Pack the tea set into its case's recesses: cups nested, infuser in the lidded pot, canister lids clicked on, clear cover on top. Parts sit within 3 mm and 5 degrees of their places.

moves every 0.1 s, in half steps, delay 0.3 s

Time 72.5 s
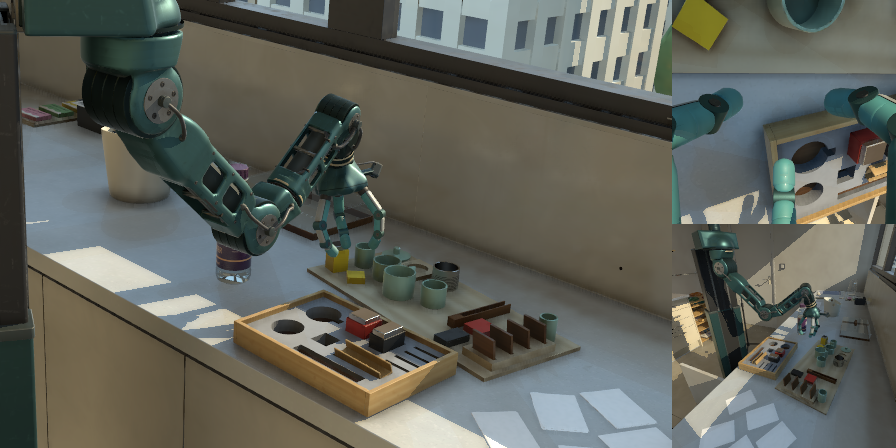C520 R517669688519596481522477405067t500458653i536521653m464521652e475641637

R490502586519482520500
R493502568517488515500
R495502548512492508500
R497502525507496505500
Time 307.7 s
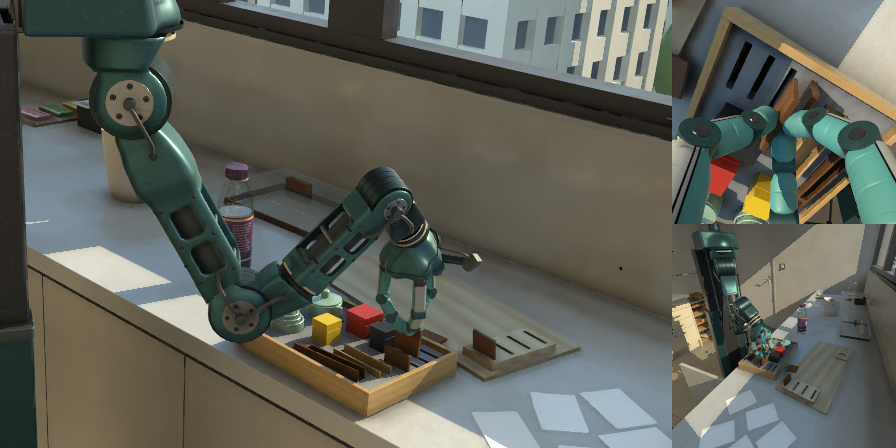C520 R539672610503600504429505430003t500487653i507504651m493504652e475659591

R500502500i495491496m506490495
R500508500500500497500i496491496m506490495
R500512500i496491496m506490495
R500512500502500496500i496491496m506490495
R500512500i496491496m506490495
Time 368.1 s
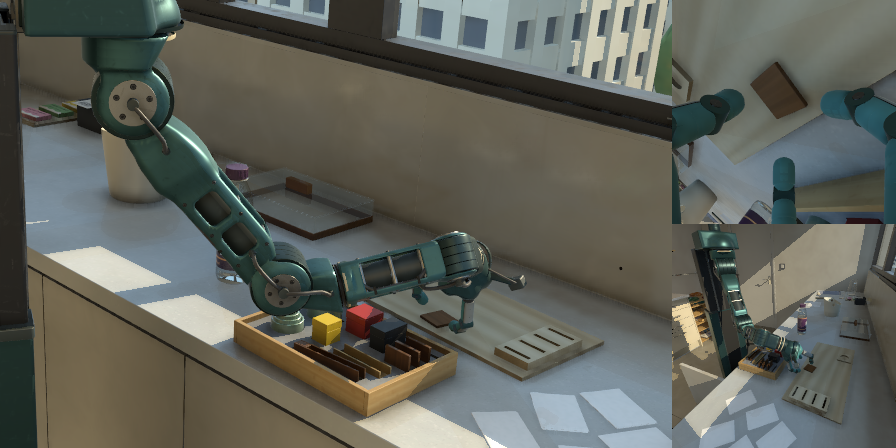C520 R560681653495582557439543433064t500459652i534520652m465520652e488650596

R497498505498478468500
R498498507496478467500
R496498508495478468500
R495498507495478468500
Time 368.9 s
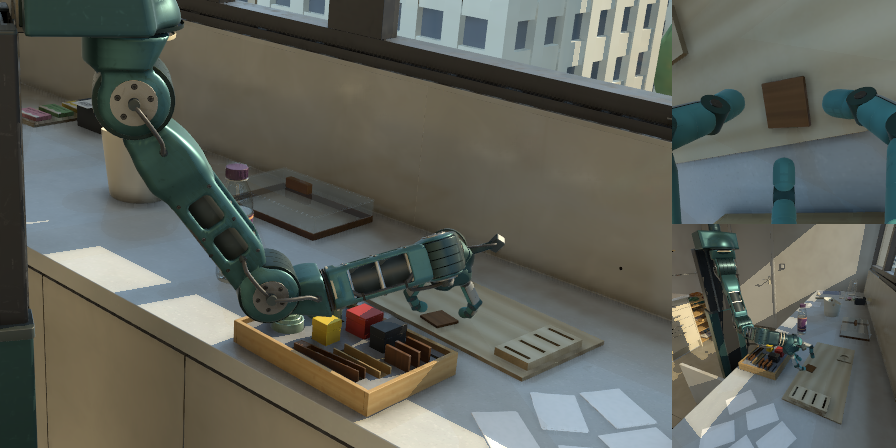C520 R559680655517582555489557419064t500459652i535520652m465520652e484653597

R498500507490480469500
R495500507490480469500
R495500507489480468500
R497500505488480469500
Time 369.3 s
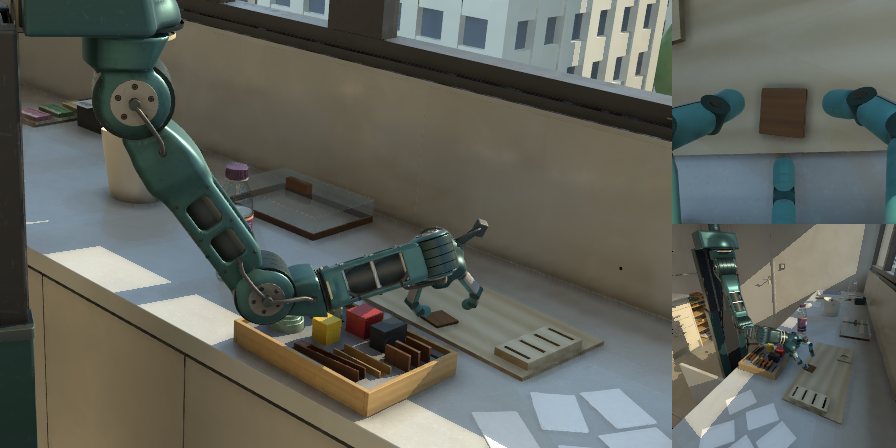C520 R559680657528580553515551416064t500459652i535520652m465520652e482654597

R498500507488480469500
R498498507486480470500
R497500505485480469500
R497502505485480469500
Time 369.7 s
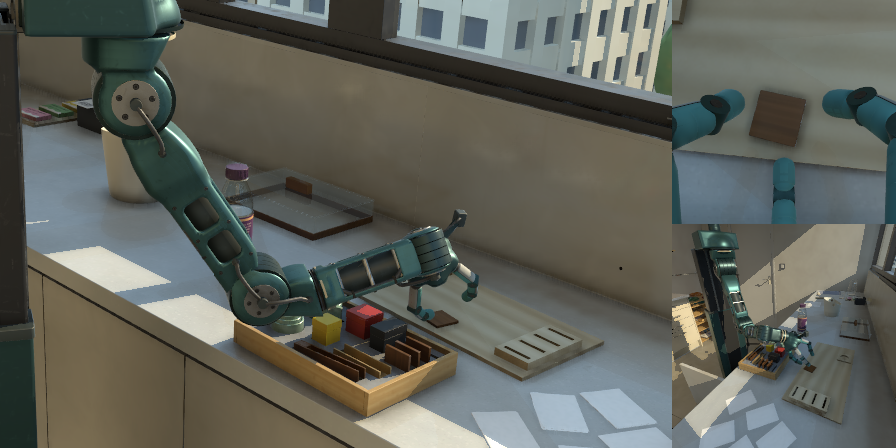C520 R559679658538577552538538416064t500459652i535520652m465520652e481655598

R495502507485482469500
R498502507483482470500
R498504507483482470500
R498506507482482471500
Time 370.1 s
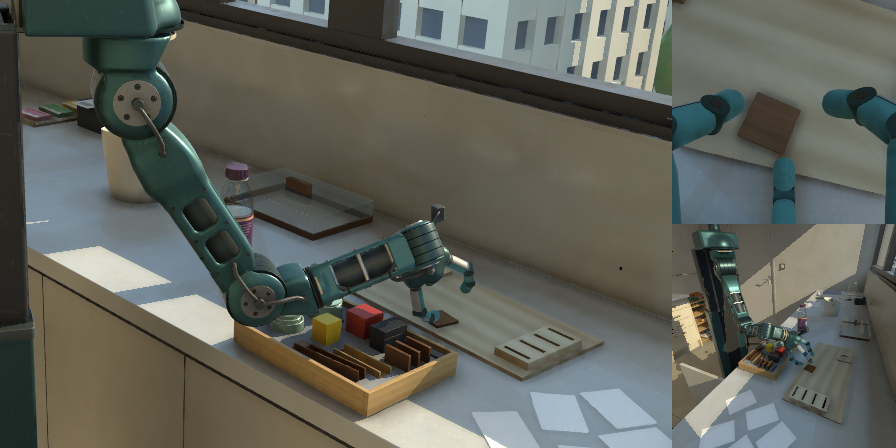C520 R558680659548572550556518419064t500460652i535520652m465520652e478656599

R497506505482484471500
R497506505480484470500
R497508505480484470500
R496508508479484471500
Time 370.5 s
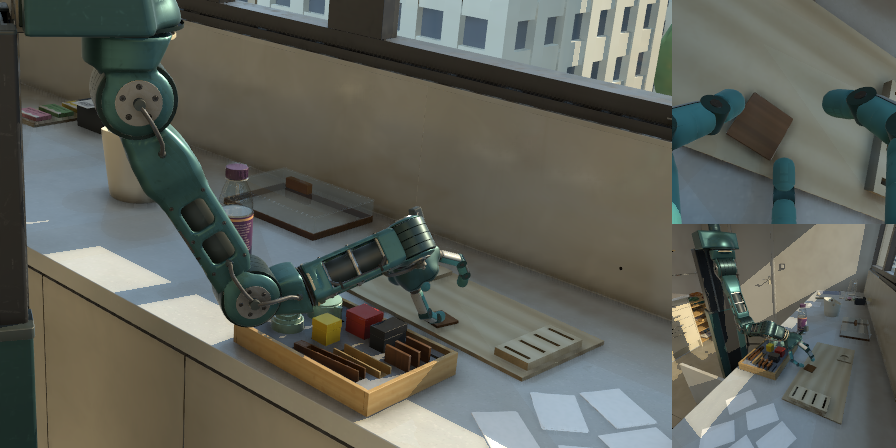C520 R558680661557567547568494427064t500460652i535520652m465520652e476657600

R496508508479486471500
R497510505480486472500
R498506504488492482500
R500502500495498494500
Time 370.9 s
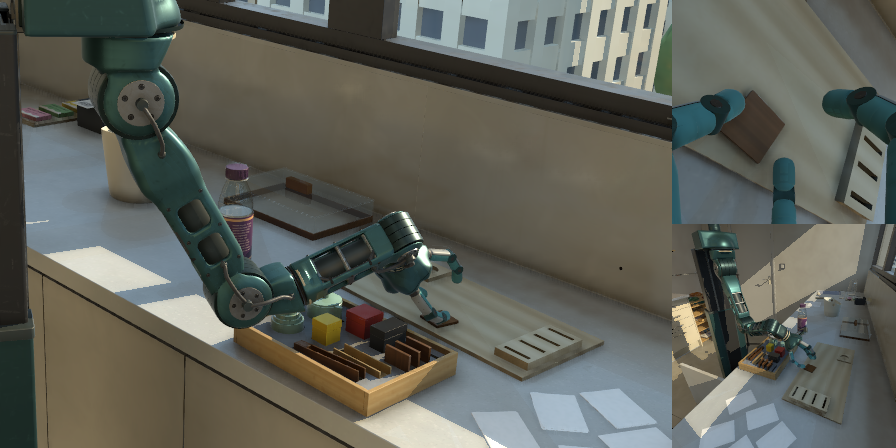C520 R558682662565561545571471436064t500460652i535520652m465520652e474658601

R500500500
hold
hold
R502508499
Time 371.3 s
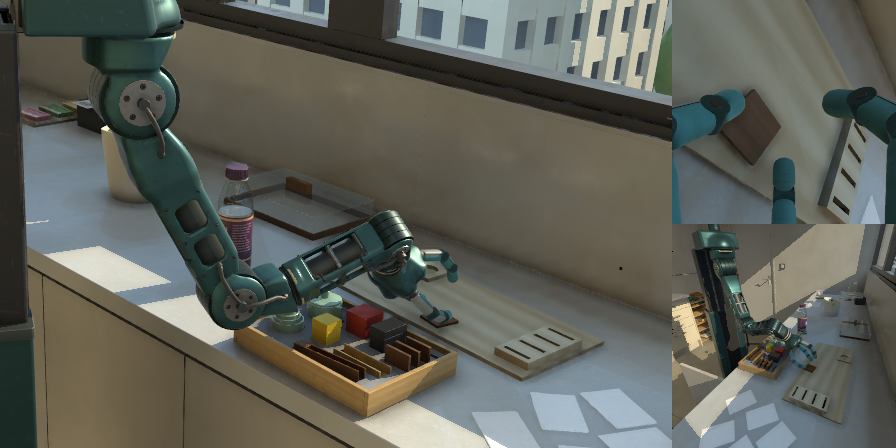C520 R557683662569557544571459442064t500460652i535520652m465520652e471659602

R503518497
R502522499
R500518500
R500514500
R500510500
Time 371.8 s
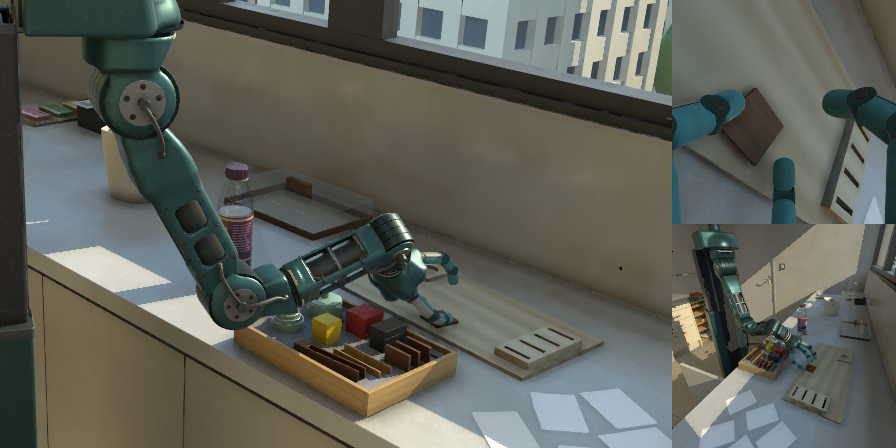C520 R558684662569557544571459442064t500460652i535520652m465520652e471659602

R500508500
R500506500
hold
hold
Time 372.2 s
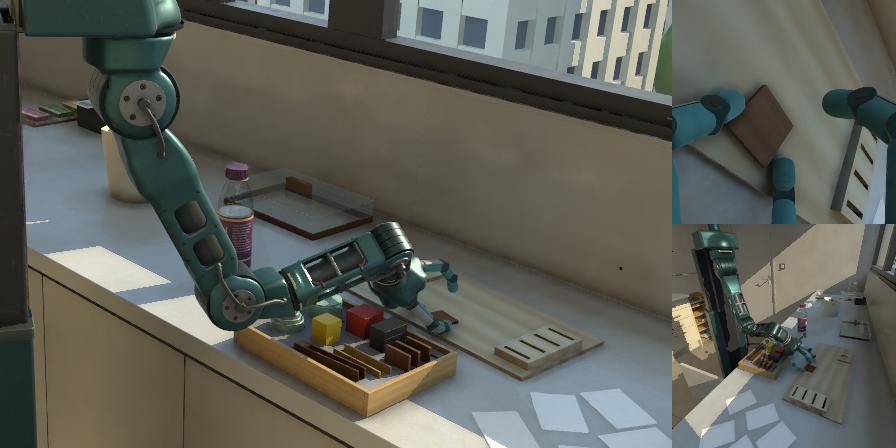C520 R558687662569557544570459442064t500460652i535520652m465520652e471660601

R502506499
Rt500498500
hold
Rt500498501
hold
Rt500497501
Rt500501500i498499500m502499500
R502508499t500505500i496498500m504498500
hold
Rt500504500i496498500m504498500
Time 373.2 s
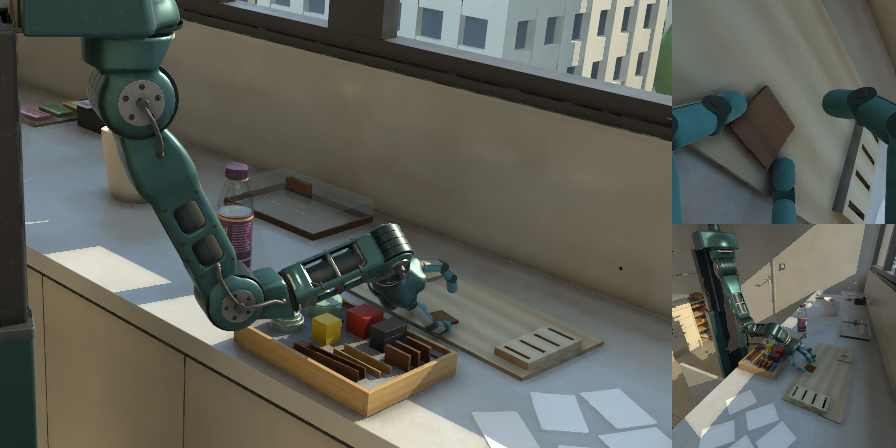C520 R558688662569557544571459442063t500461652i535520652m465520652e471660601

Rt500504500i496498500m504498500
Rt500504500i496498500m499500500
Rt500504500i496498500
Rt500505500i496498500
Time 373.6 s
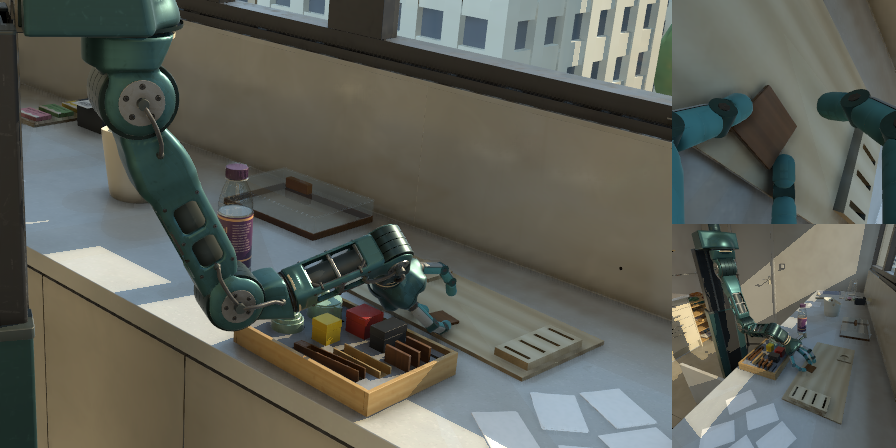C520 R558688662569557544571459442053t500466652i530517652m469518652e471660601

Rt500505500i496498500
Rt500505500i496498500
Rt500506500i496498500
Rt500505500i496498500
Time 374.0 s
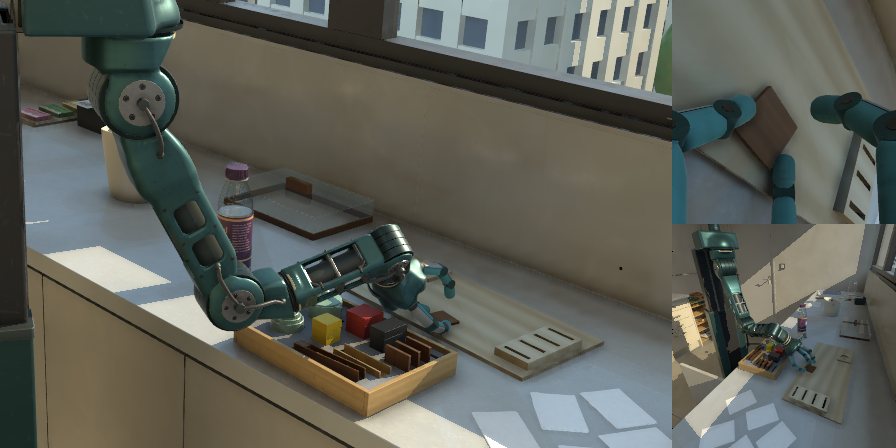C520 R558688662569557544571459442048t500469653i526515652m468518652e471660601

Rt500500499i496498500
Rt500499499i496498500
Ri496498500m499500500
Ri496498500
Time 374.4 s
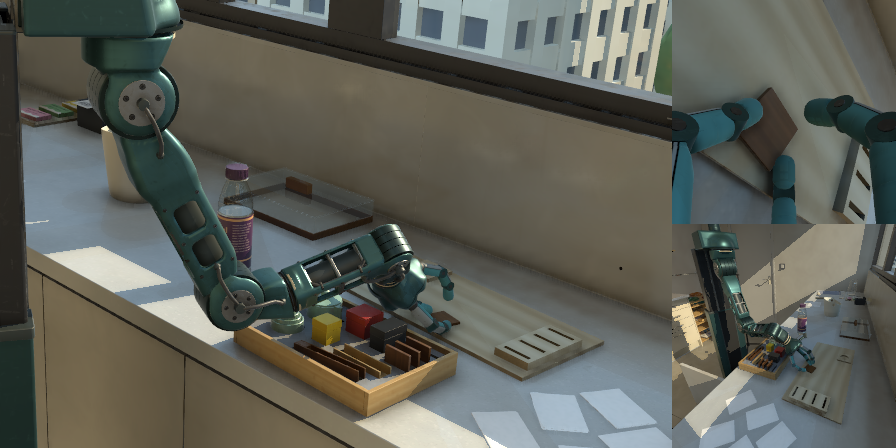C520 R558688662569557544571459442043t500473653i521512652m467519652e471660601

Rt500499500i496498500
Ri496498500
Ri496498500
Ri496498500
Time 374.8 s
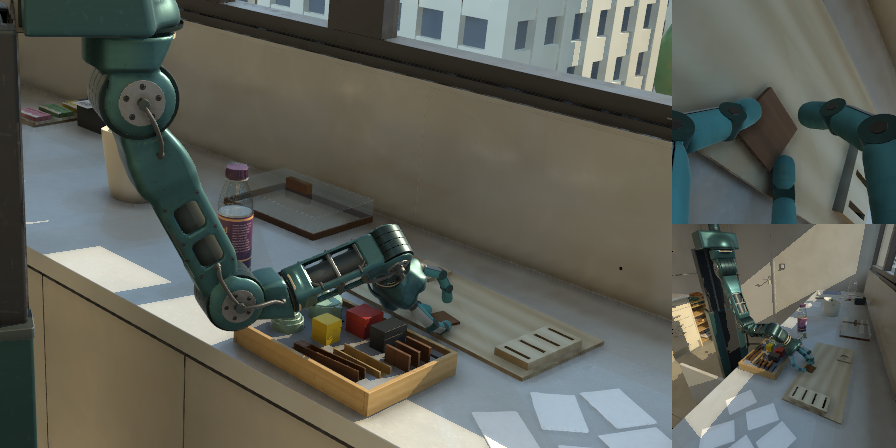C520 R558688662569557544570459442040t500472652i517510652m467519652e471660601

Ri496498500
Ri496498500
Ri496497500
Ri496497500
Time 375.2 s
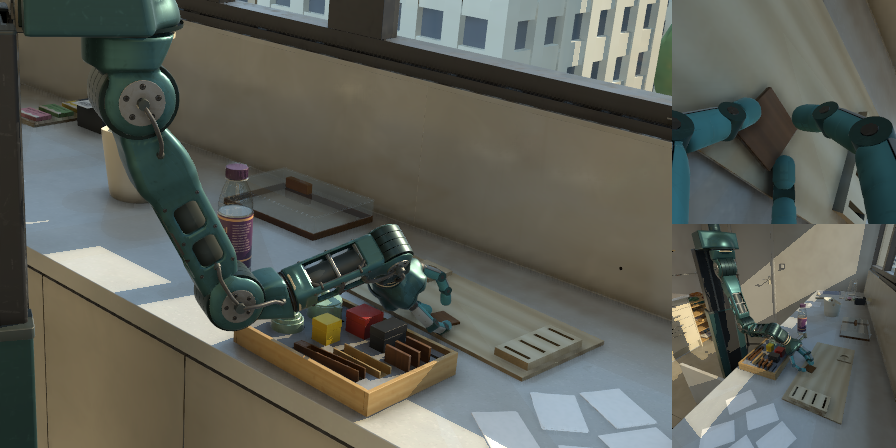C520 R558688662569557544570459442037t500472652i513507652m468519652e471660601

Ri495497500
Ri495497500
Ri497498500
Rt500503499i496497496m505497499
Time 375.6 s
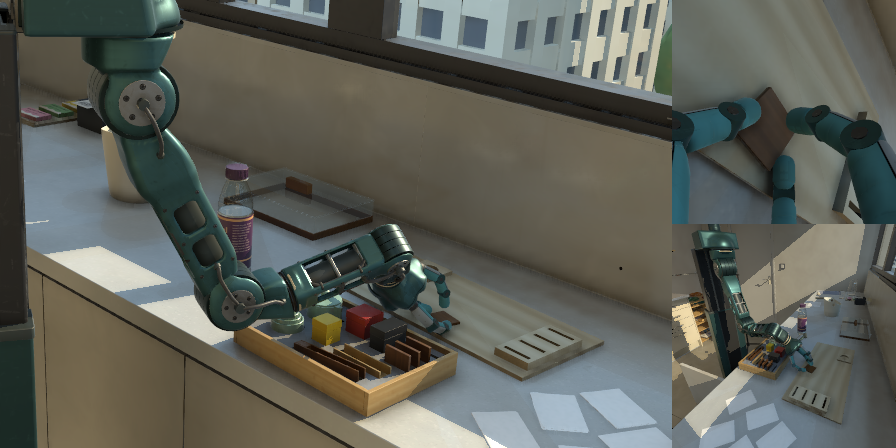C520 R558688662569557544570459442034t500472652i509505653m468519652e471660601

Rt500507498i492495494m510494498
Rt500510496i489494491m514492496
Ri492495494
hold
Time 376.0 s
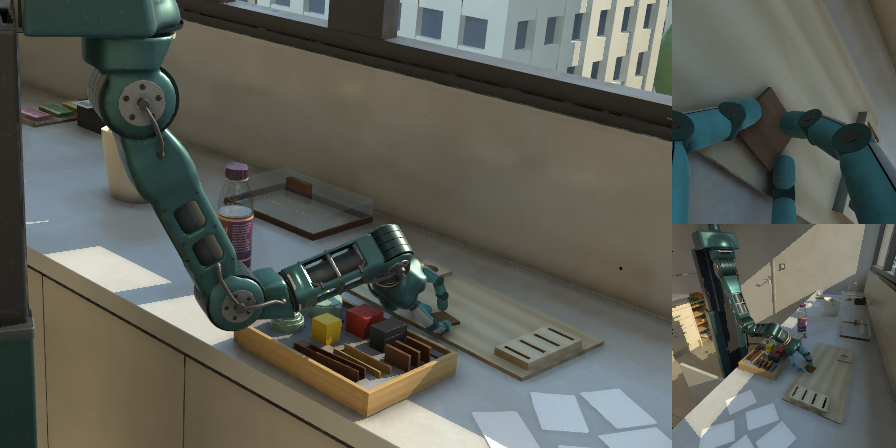C520 R558688662569557544570459442028t500472652i502501650m469518652e471660601

Ri499499500
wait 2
R500500500
R500496500
R500492500
R500488500t500506498i504502502m507496498
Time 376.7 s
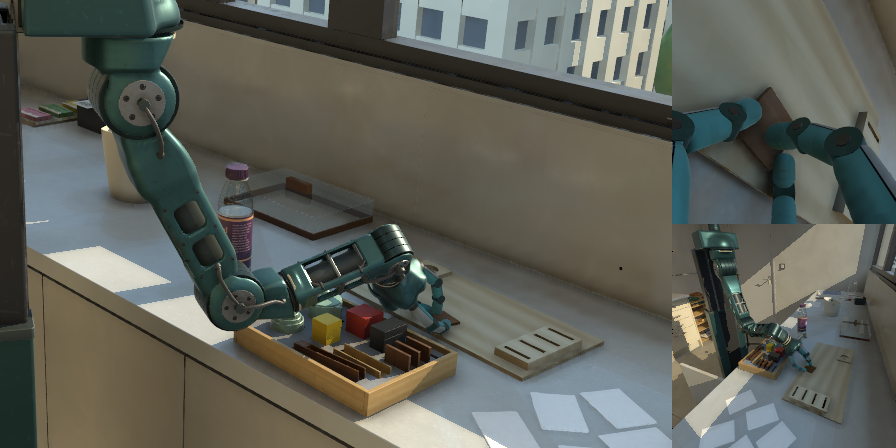C520 R558688662569557544570459442029t500473652i495497645m470518651e471660601

R500484500t500503499i507504504m504498499
R500478500
R500470500
R500466500
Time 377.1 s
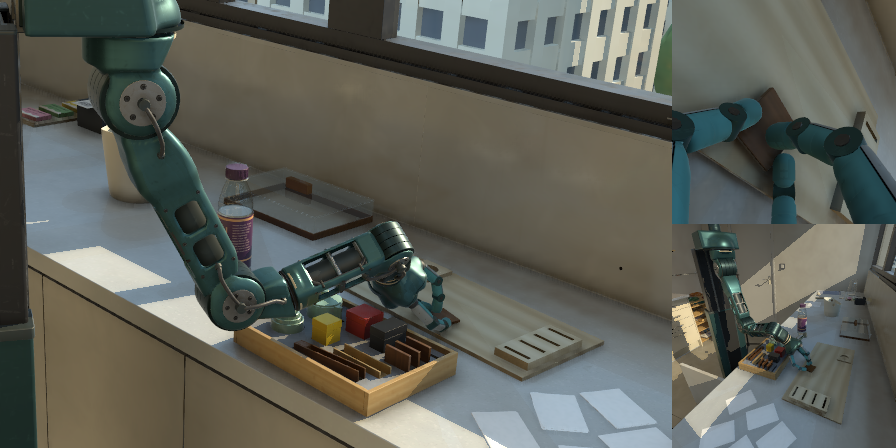C520 R558686662569557544571459442028t500473652i496498646m470518652e471659602

R500476500
hold
hold
hold
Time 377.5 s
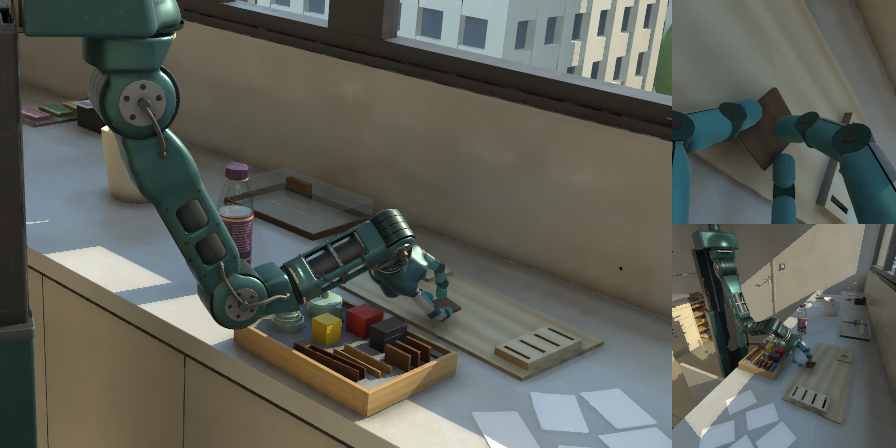C520 R558680662569557544571459442027t500473652i502501649m469518652e472659602

R505498493489490493500
R510496487477480488500
R513494484473476486500
R510494484473476486500
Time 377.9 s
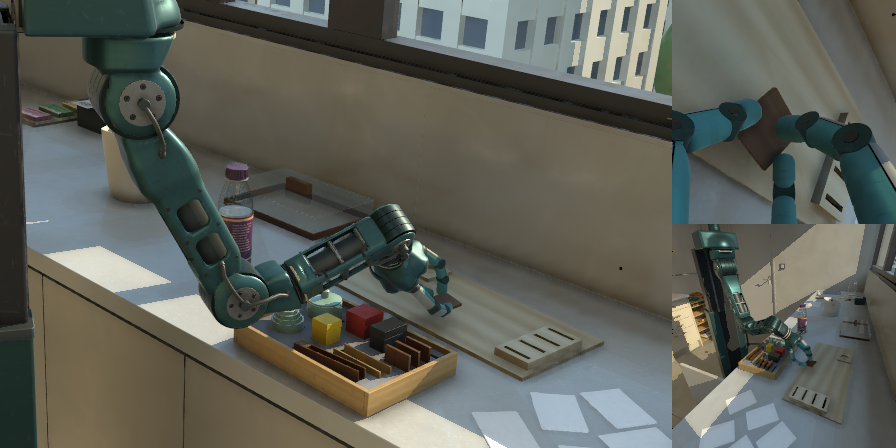C520 R558680662569557544571458443027t500473652i502501649m469518652e472659602

R510494484473476486500
R510494484472476484500
R513494484472476484500
R511494486473476486500
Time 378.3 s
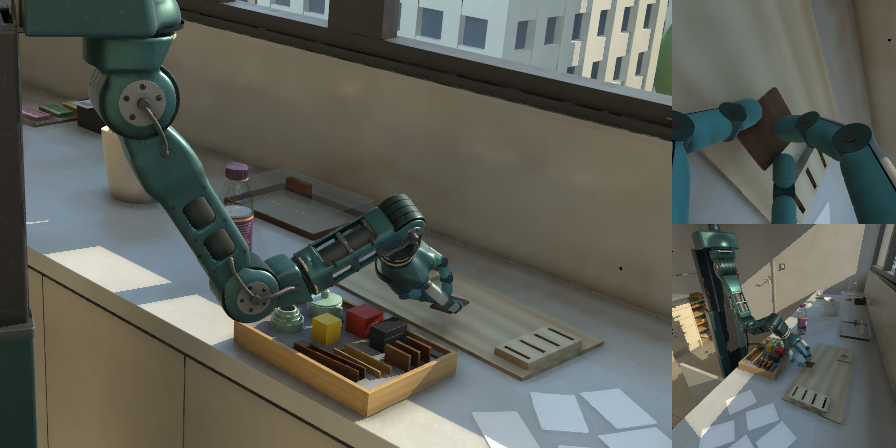C520 R560679658567559545573440468027t500473652i502501649m469518652e477656604

R510494484473476486500
R510494484475476485500
R510494484475476485500
R511494486473476483500
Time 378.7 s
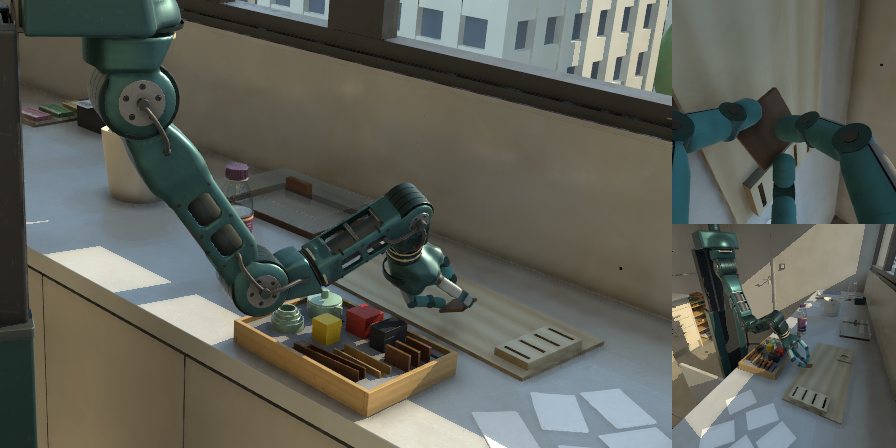C520 R563677655566560545569428495027t500473652i502501649m469518652e480654605

R511494486472476484500
R511494486473476486500
R510494484475476485500
R510494484475474485500
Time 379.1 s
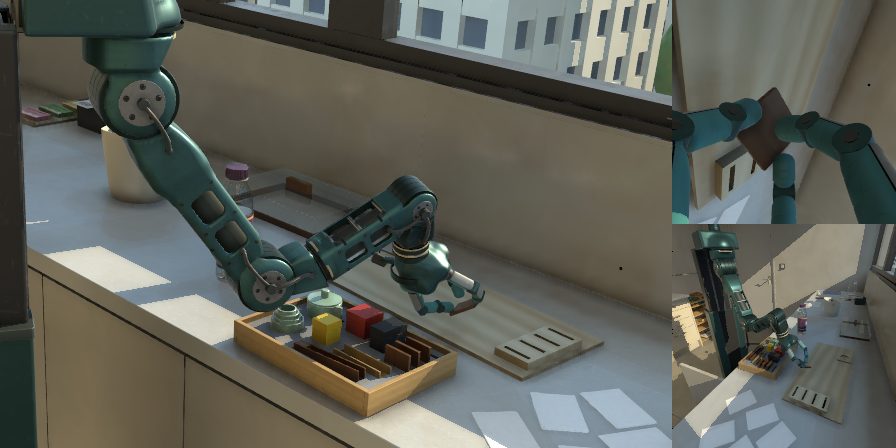C520 R565677652565561545560422518027t500473652i502501649m469518652e481653606

R510494484475474485500
R511494486475476485500
R511494486475476485500
R511494486476474483500
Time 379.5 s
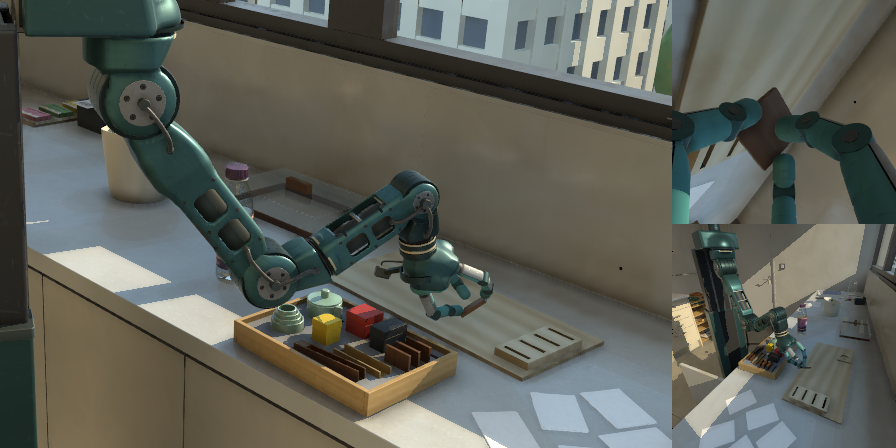C520 R567675648563563546544423545027t500473652i502501649m469518652e483652607

R511494486476474483500
R510496484473476483500
R510496484473474483500
R510498484476474483500
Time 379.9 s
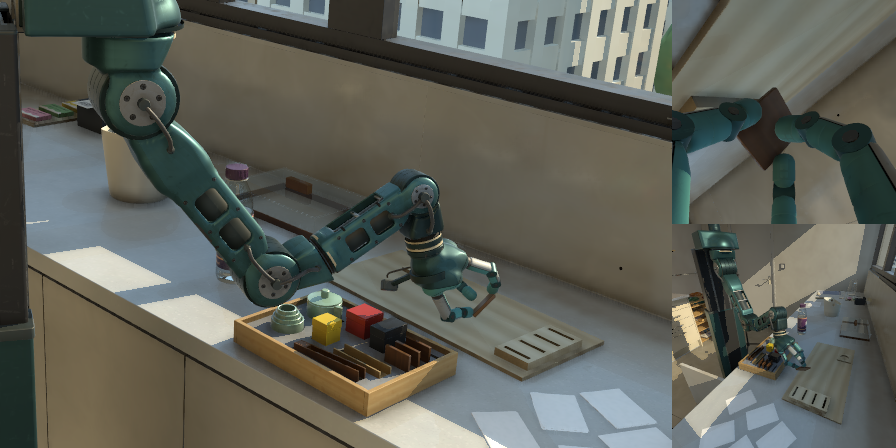C520 R569674646562564546527427563027t500473652i502501649m469518652e483652607

R512498483476474483500
R510500484476474483500
R510502484476474483500
R510502484476474483500
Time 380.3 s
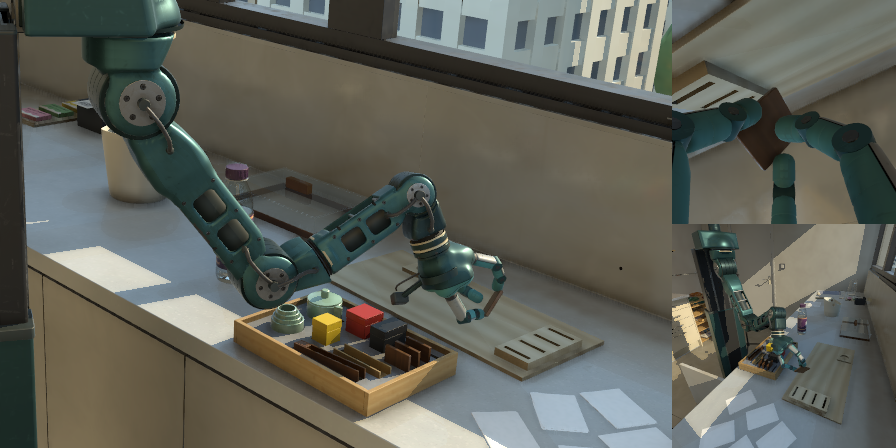C520 R572673642561565546503440580027t500473652i502501649m469518652e482653606

R511502486476474483500
R510506484477474485500
R510508484477474485500
R510506484476474483500
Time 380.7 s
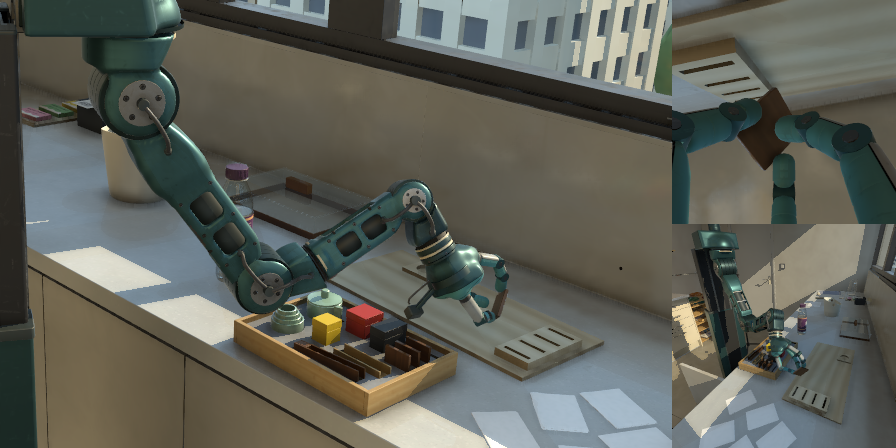C520 R574674639559566547480456588027t500473652i502501649m469518652e480654605

R511506486476474483500
R510508484478474482500
R510510484479472484500
R510508484479472484500
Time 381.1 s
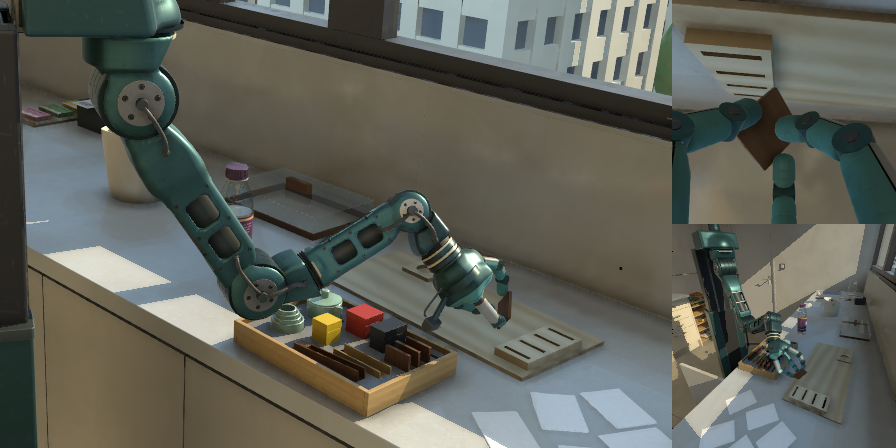C520 R576675635557567546459475588027t500473652i502501649m469518652e478656603

R511508486478472482500
R510510484478474482500
R510510484479474484500
R510512484477472485500
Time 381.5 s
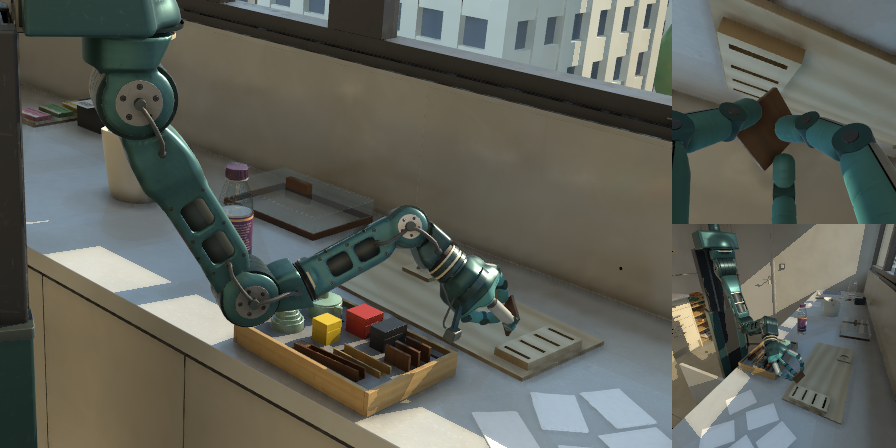C520 R579677632556568547439495579027t500473652i502501649m469518652e476657600

R512512483477472485500
R511510486479472484500
R510510484480472482500
R510512484479472481500
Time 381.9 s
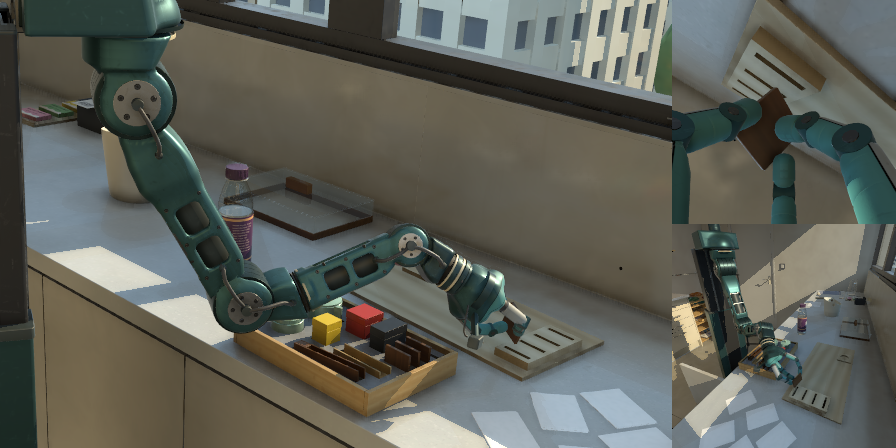C520 R581680629554570547425515565027t500473652i502501649m469518652e475659597

R510512484478472482500
R509512485480474485500t500504499i499500500m505497499
R507506489487482490500t500503499m504498499
hold
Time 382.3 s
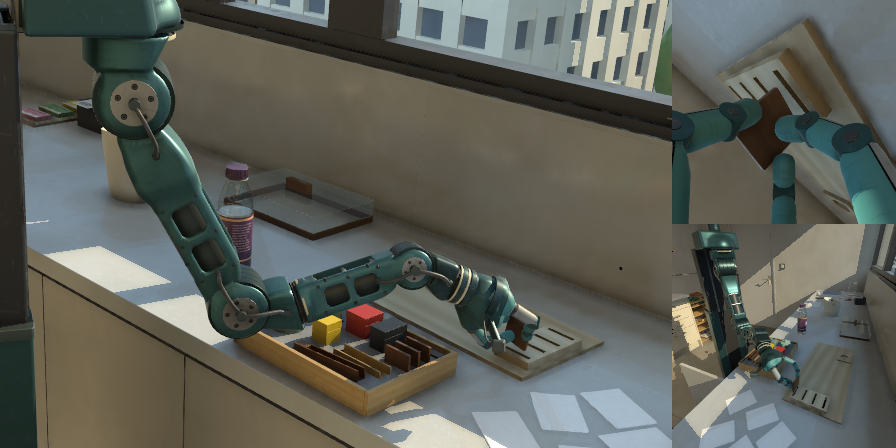C520 R583682626554570547418531547027t500473652i502501649m469518652e474659595

R500500500
hold
R498502501502500499500
R500506503506500495500
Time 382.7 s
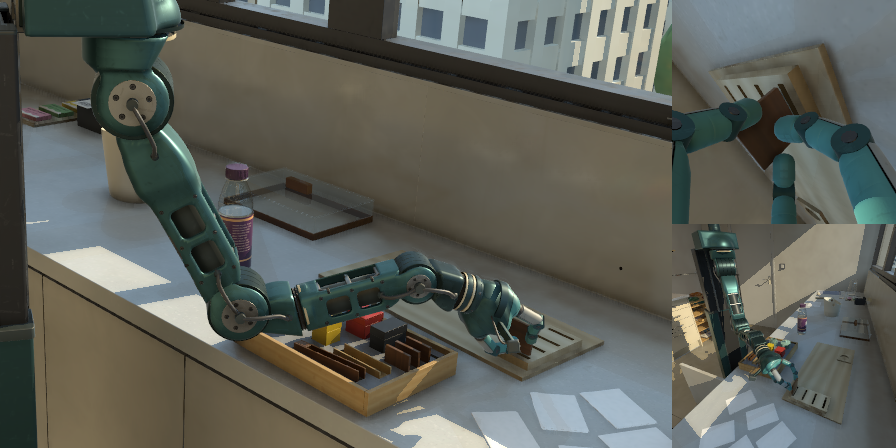C520 R584683624553571548415539536026t500473652i501501649m469518652e474659593

R497508503509502492500
R498510501508502494500
R498506501
R500504500
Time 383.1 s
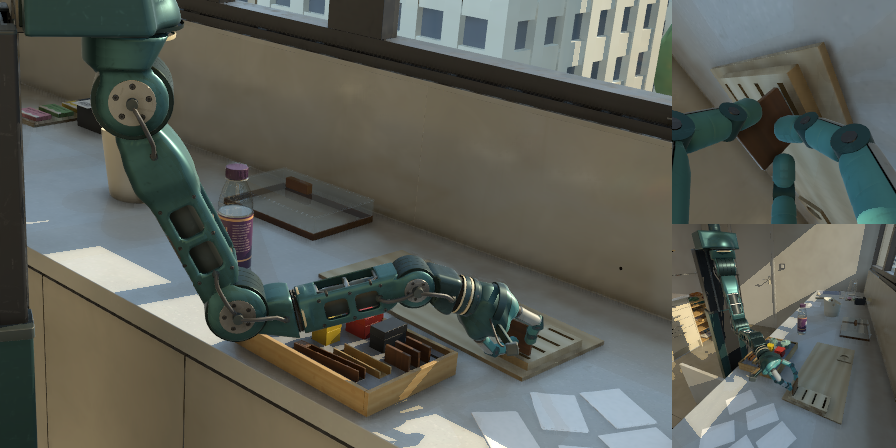C520 R584684625555567550417540537026t500473652i501501649m469518652e473660593

hold
hold
hold
R500500500500498500500
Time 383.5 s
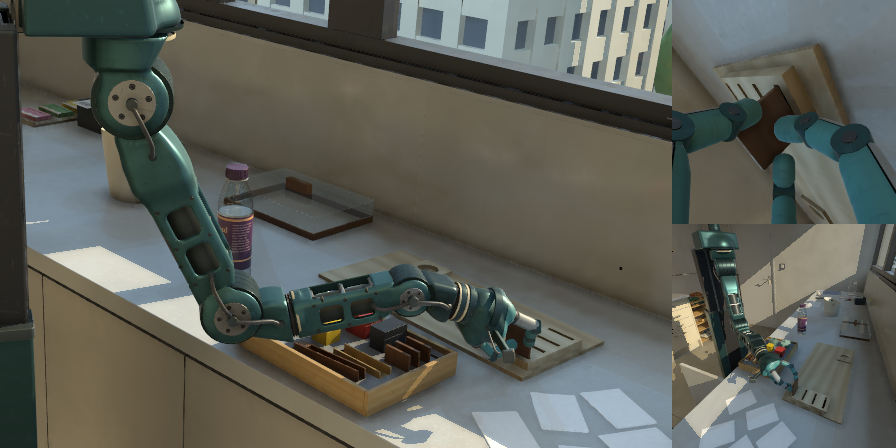C520 R584685625556566551417541538026t500473652i501501649m469518652e472660593

hold
hold
R500502500
R500504500
R500504500
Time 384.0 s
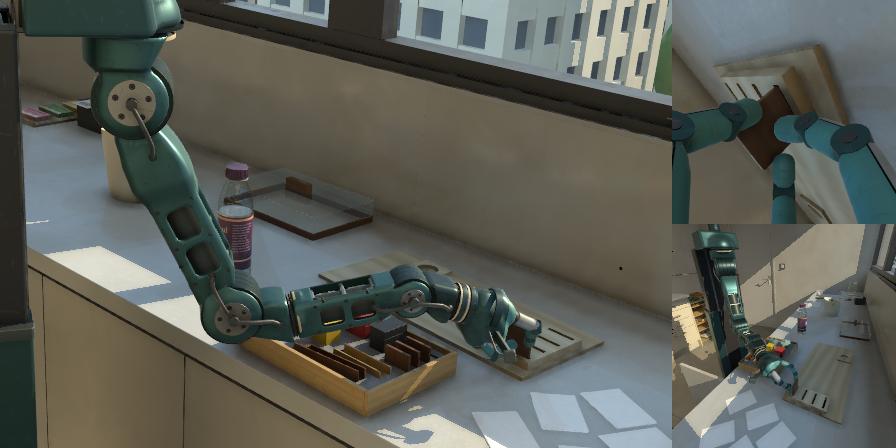C520 R584685625556566551417541538026t500473652i501501649m469518652e472660592

hold
R500502500
hold
hold
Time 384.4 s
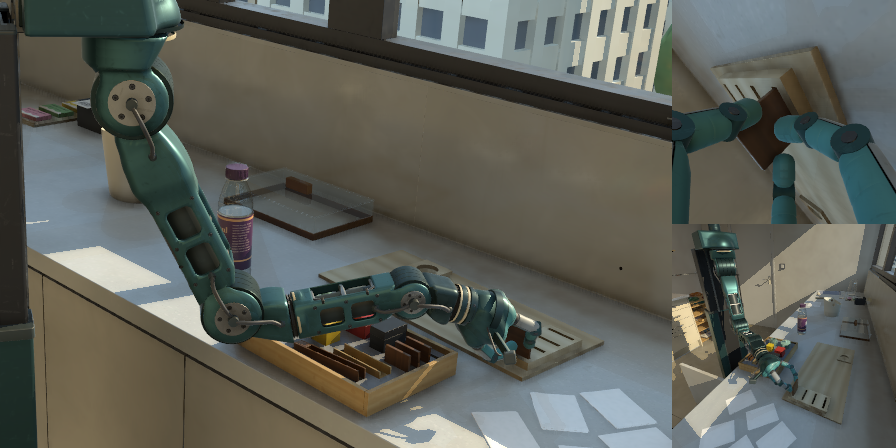C520 R584686625556566551417541538026t500473652i501501649m469518652e472660592

R500504500
R500508500
R500508500
R500508500
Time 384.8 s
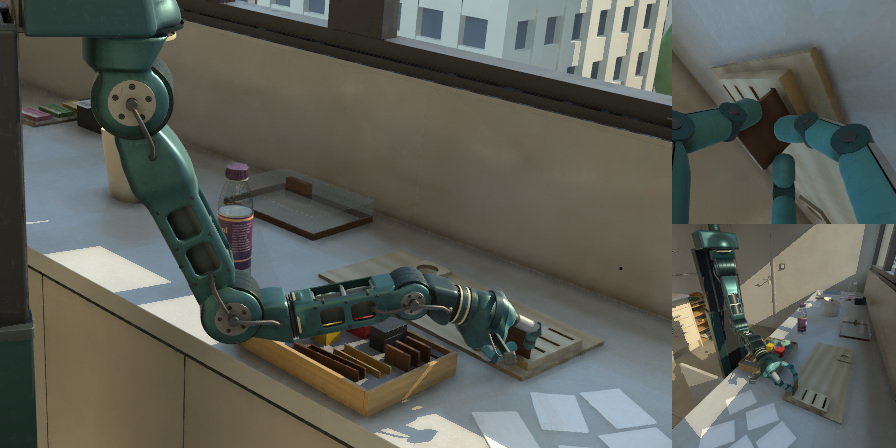C520 R584686625556566551417541538026t500473652i501501649m469518652e472660592

R500508500
R500506500
R500504500
hold
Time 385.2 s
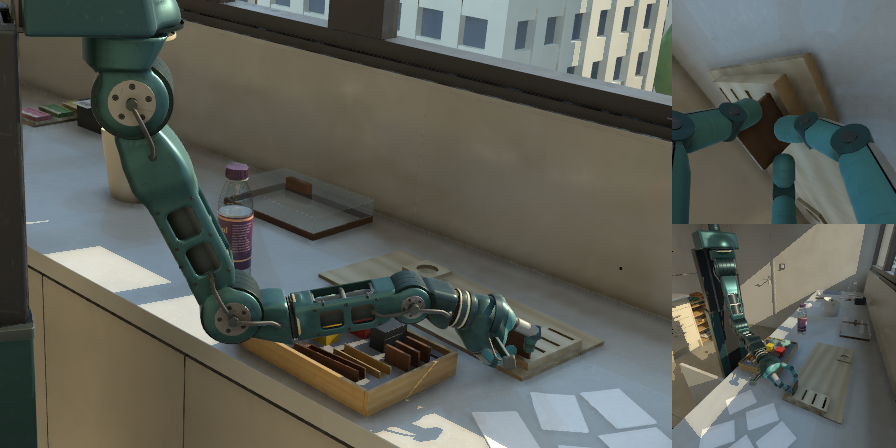C520 R584688625556566551417541538026t500473652i501501649m469518652e472660592

hold
Rt500494500i501500500m495503500
Rt500495499
Rt500495499
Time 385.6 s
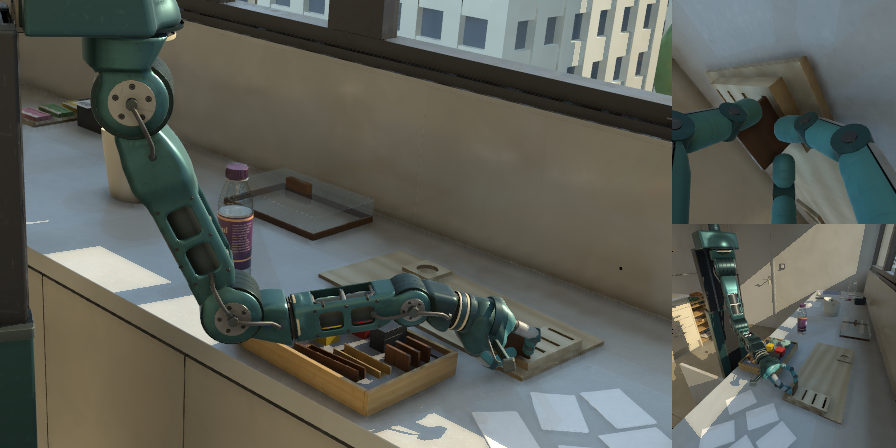C520 R584688625556566551417541538026t500473652i501501649m469518652e472660592

Rt500492500m494504500
Rt500493501
Rm497502500
Rt500498501m499501501
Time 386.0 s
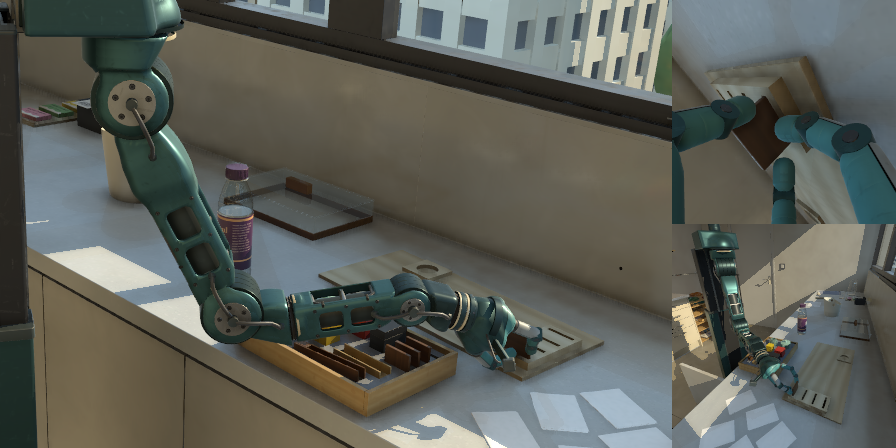C520 R584688625556566551417541538034t500467651i502501649m464521652e472660592

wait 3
R497496500
R496488498
R496480498
R497474497
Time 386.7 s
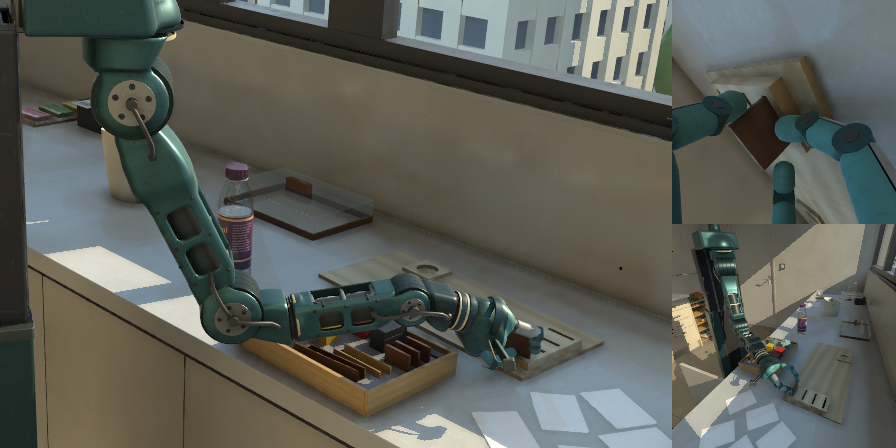C520 R584688625556566551417541538041t500461652i502501649m461522653e472660592

R497466497
R499462498
R500474500
hold
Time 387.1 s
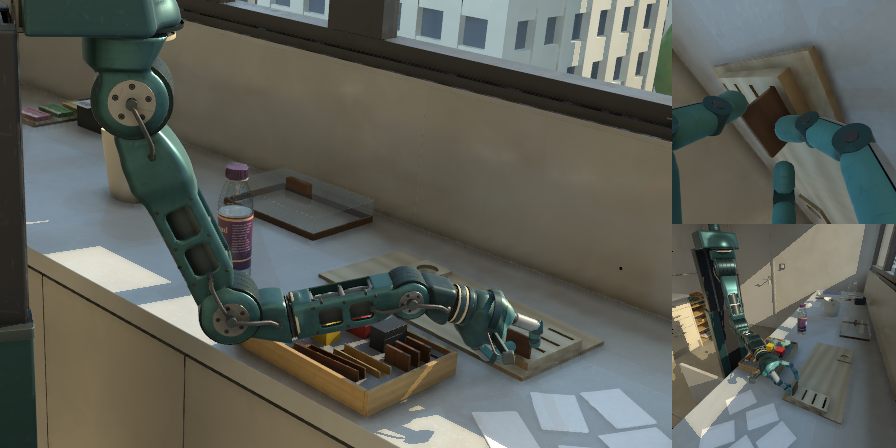C520 R583685624556566551417541538040t500461652i502501649m461522653e471660592

hold
hold
R502492506489504506500t500505500i518511504m505497500
R506486511476508512500t500511500m510494500
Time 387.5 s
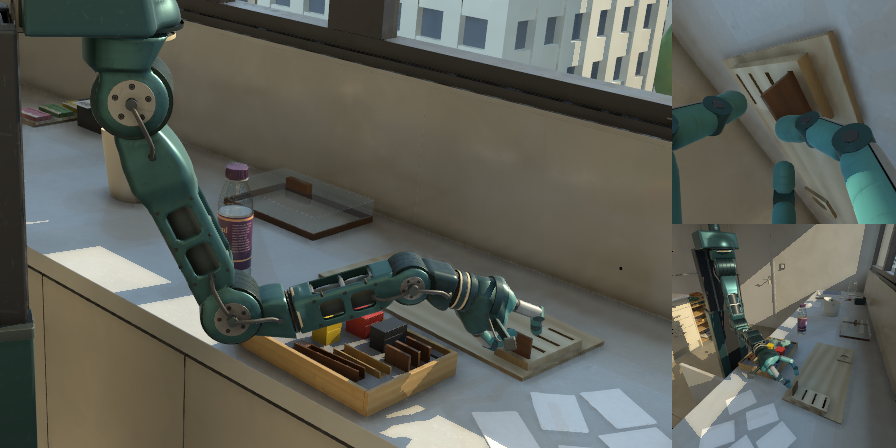C520 R583680624556566551417541538040t500461652i502501649m461522653e472660592

R509480514473510514500t500512500m511494500
R509482514473512514500t500511500m511494500
R507482512473512514500t500505500m511494500
R509482511473512514500i498499499m503498499
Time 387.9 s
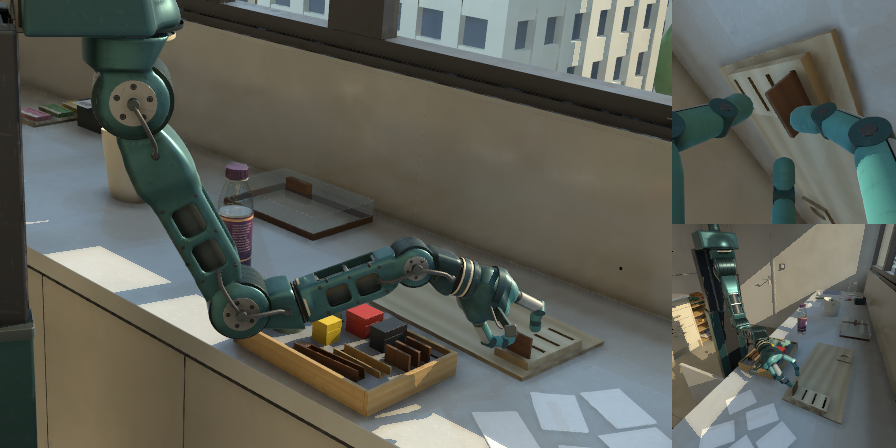C520 R584678625553575540416540536041t500470652i517510652m469518653e476658596

R509482511474510516500t500509497i488493494m512493495
R506484511477512516500t500501500i501500500m503498500
R504490507493526514500t500505498i495497497m508495497
R501496504513544510500t500496502i507504503m498501503
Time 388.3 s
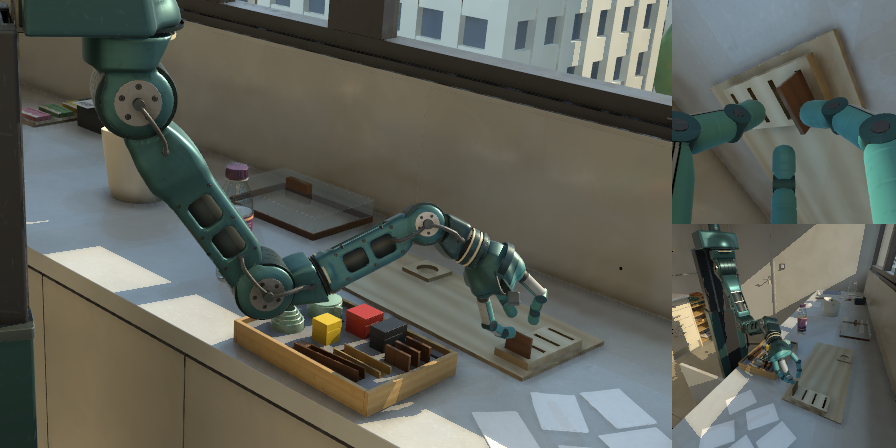C520 R585675627548585522415539536032t500476652i519511652m477513652e482654601

R500500500532568510500m498501501
R500500500543586511500m497502502
R502500499547596513500
R501500502547600513500
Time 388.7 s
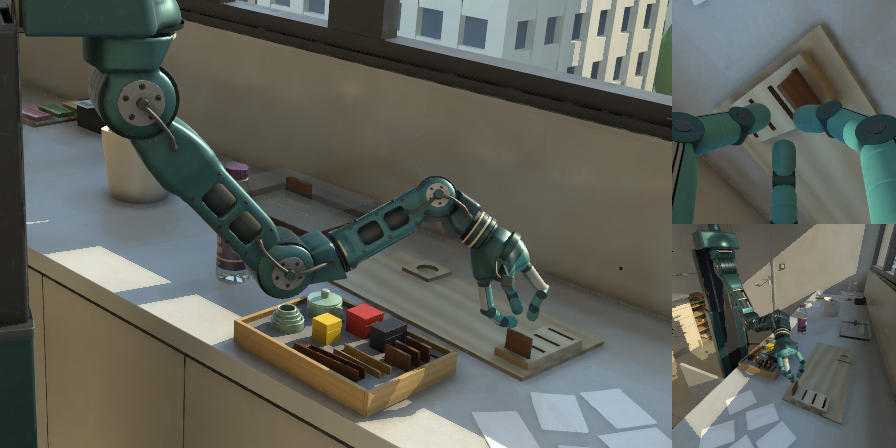C520 R586673628543589512423530556024t500479652i516509651m482510651e488648607

R501498502547600513500
R500498500548598515500
R500498497550598514500
R500500497550600514500
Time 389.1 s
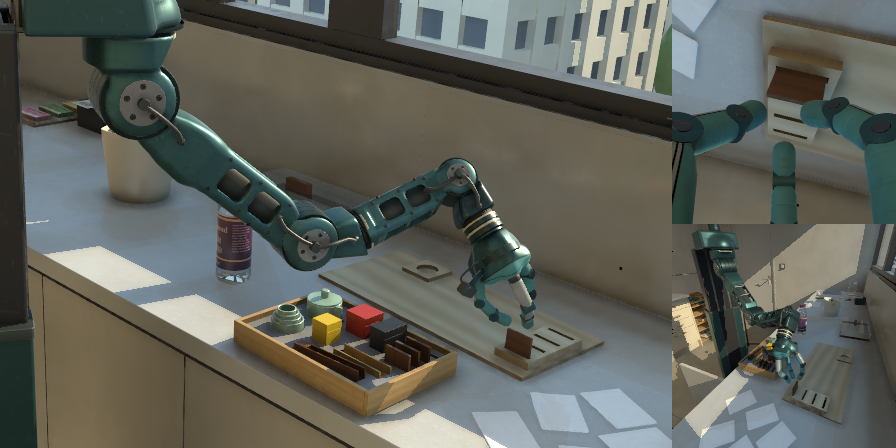C520 R586673628544589512477498597030t500477653i520511653m480512652e496639613

R500500497548600515500
R500498500548598515500
R502498499548598515500
R500500497548598515500
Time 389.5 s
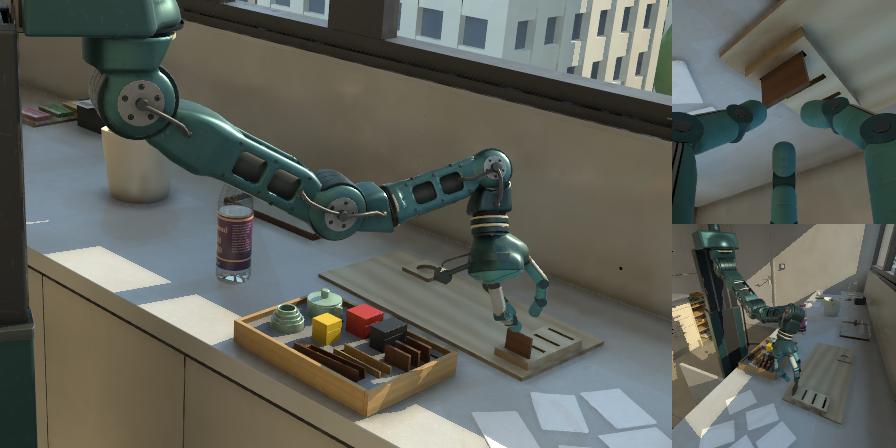C520 R586673628544589512555463575030t500477653i520511653m480512652e508623613

R500500497549598512500
R500500500549598512500
R500500500550598514500
R500500500550598514500
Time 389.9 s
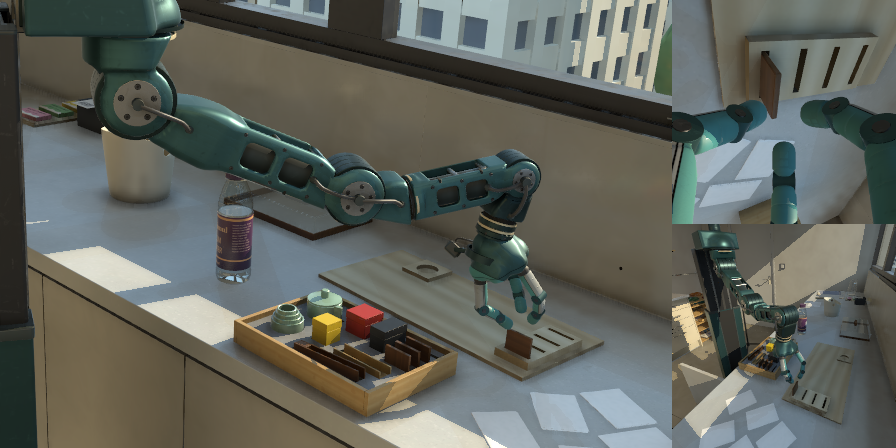C520 R586673628544589511589455506030t500477653i520511653m480512652e512618606

R499502498550598514500
R500500500550598514500
R500500500549598512500
R498500501549598512500
